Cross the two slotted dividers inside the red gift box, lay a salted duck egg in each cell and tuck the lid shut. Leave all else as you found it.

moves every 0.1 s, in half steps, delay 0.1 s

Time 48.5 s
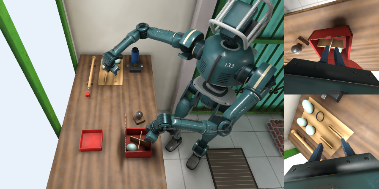C548 R454738519498590544579528446058e507673547 L514740386469594512465500406018e604705386

R442504596513482493500e498494499
R444506592512482495500
R455526576512482495500
R467544553513482493500
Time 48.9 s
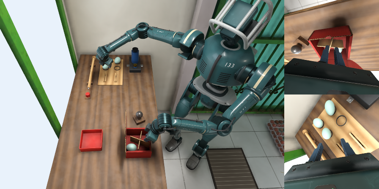C548 R441741542497585552588527461058e507673546 L514740386468594512465500406018e604705387

R481532526
R493510505502496501500
hold
hold
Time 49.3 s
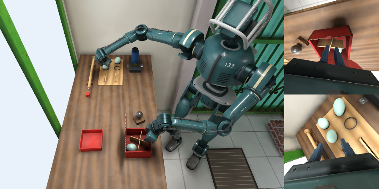C548 R439745545496584555590527466058e506675544 L514740386469594512465500406018e604705387

hold
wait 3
L499500497
hold
hold
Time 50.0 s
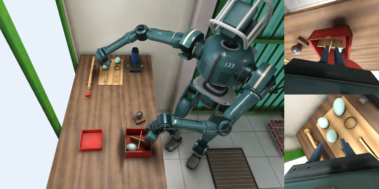C548 R439745545495584554590527466058e506675544 L514740386469594512465500406018e604705386

hold
R501516512 L499508502
R499532522 L499516502
R498536524501502498500 L496528503
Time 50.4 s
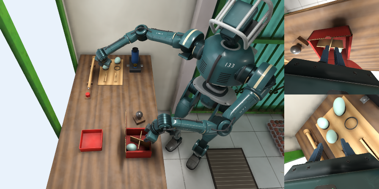C548 R439748547495584555590527466058e506675544 L514741386469594512465500406018e604705387

R498532521 L491534504
R499528520 L488536505
R500526518 L489532503
R499524515 L489530503
